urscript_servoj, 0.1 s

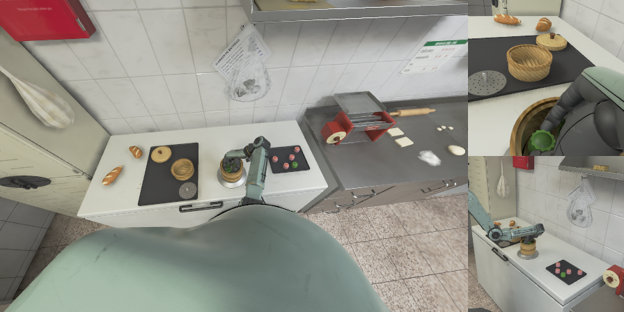R joints -13 22 73 45 -102 -53, 490 257 110, -46 6 -88, 12 99 0, 12, tips 20 34 148, 21 78 150, 8 53 81, -13 50 72. Torso joints 809. Base. Head 26 56. Camera 94 31 927, 50 25 -83, 44 -90 0
servoj([-0.2286, 0.3887, 1.2706, 0.7863, -1.7785, -0.9336])
rq_move(228)
set_thumb([0.020, 0.034, 0.148])
set_index([0.021, 0.078, 0.150])
set_middle([0.008, 0.053, 0.081])
set_ring([-0.013, 0.050, 0.072])
set_torso([0.809])
set_base([0.000, 0.000, 0.0000])
set_head([0.4543, 0.9748])

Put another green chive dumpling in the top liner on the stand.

servoj([-0.2287, 0.3885, 1.2716, 0.7862, -1.7788, -0.9334])
rq_move(255)
set_thumb([0.020, 0.036, 0.148])
set_index([0.021, 0.075, 0.149])
set_base([0.000, 0.000, -0.0001])
